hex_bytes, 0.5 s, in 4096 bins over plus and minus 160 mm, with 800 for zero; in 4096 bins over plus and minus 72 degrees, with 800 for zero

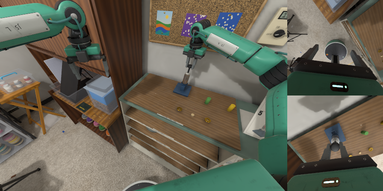R 299 306 611, 9 99 8, 70 -1 -71, 28. L -223 239 395, 0 100 0, 98 0 20, 110. Base. Camera 1378, 0 68 74, 100 0 0

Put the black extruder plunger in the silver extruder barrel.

7EA8008A8800800800C7F800800800800800800000800800800
